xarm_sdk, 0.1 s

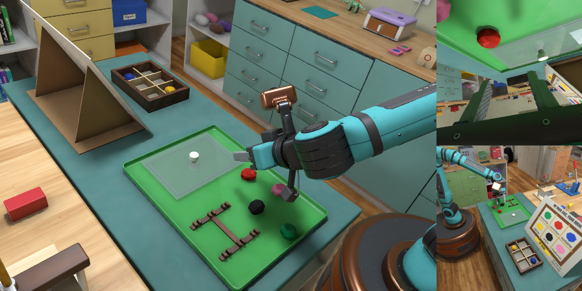R 671 -153 100, 28 -72 -64, 93 36 1, 54. Base. Camera 910 406 600, -22 -74 -63, -98 18 12
arm.set_servo_cartesian([670.6, -152.9, 99.5, 179.5, 50.3, 110.6])
arm.set_gripper_position(421)
base.move(0.0, 0.0, 0.0)

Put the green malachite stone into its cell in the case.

arm.set_servo_cartesian([642.0, -80.6, 99.4, 179.7, 44.1, 108.8])
